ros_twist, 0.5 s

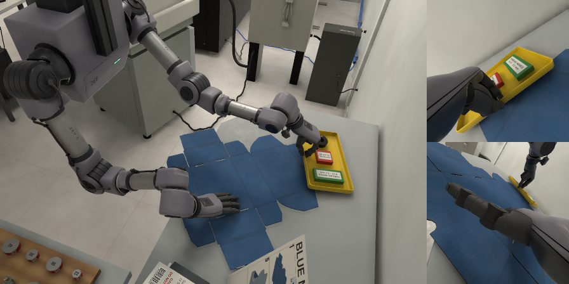R 502 -175 782, 5 4 -100, 53 84 6, 96, tips 120 30 46, 30 142 99, 5 155 100, -20 143 100, -44 122 85. L 735 166 836, 0 0 -100, -96 -27 0, 0, tips 15 -41 124, 21 -54 125, 5 -53 125, -12 -42 56, -28 -39 52. Base. Camera 719 -696 1695, -25 66 -71, 93 37 1

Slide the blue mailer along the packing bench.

right_twist: {linear: {x: -0.146, y: -0.034, z: -0.004}, angular: {x: 0.00, y: 0.00, z: 0.00}}
right_gripper: {position: 0.089}
right_thumb: {thumb_x: 0.000, thumb_y: 0.000, thumb_z: 0.000}
right_index: {index_x: 0.000, index_y: 0.001, index_z: -0.003}
right_middle: {middle_x: 0.000, middle_y: -0.001, middle_z: -0.002}
right_ring: {ring_x: 0.002, ring_y: -0.014, ring_z: 0.014}
right_little: {little_x: 0.000, little_y: 0.000, little_z: 0.000}
left_twist: {linear: {x: 0.000, y: 0.000, z: 0.000}, angular: {x: 0.00, y: 0.00, z: 0.00}}
left_gripper: {position: 0.000}
left_thumb: {thumb_x: 0.003, thumb_y: 0.001, thumb_z: 0.001}
left_index: {index_x: 0.000, index_y: 0.000, index_z: 0.000}
left_middle: {middle_x: 0.000, middle_y: 0.000, middle_z: -0.002}
left_ring: {ring_x: 0.000, ring_y: -0.004, ring_z: -0.003}
left_little: {little_x: -0.001, little_y: -0.003, little_z: -0.003}
cmd_vel: {linear: {x: 0.000, y: 0.000}, angular: {z: 0.000}}
